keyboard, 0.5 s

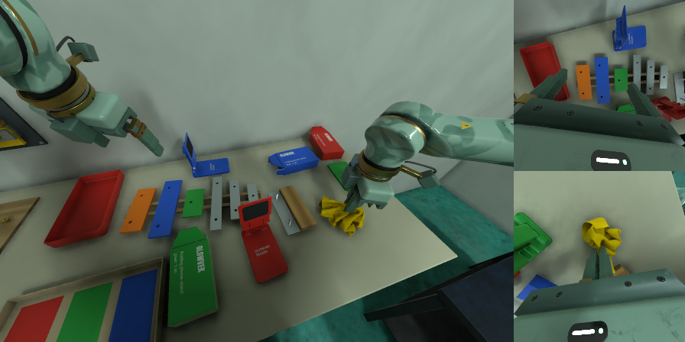R 228 358 238, 0 100 -1, -19 -1 -98, 3. L -261 211 286, -2 93 37, 99 8 -15, 110. Base. Camera 1238, 0 71 71, 100 0 0

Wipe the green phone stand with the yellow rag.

R> f35 s1 z2
